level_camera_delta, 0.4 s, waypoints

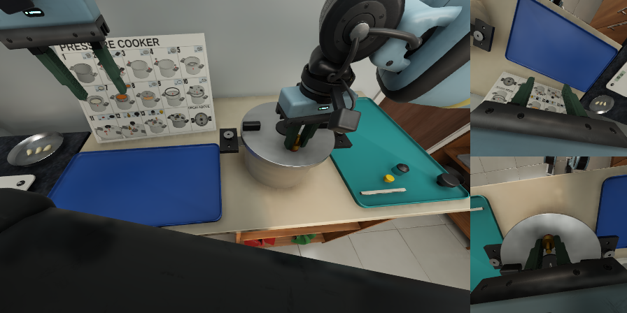R 133 258 233, 0 100 1, -98 0 -20, 22. L -241 153 266, 0 100 0, -96 0 -29, 56. Base. Camera 423, 0 80 60, 100 0 0

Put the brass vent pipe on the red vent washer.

R500502500499608501478 L500500500
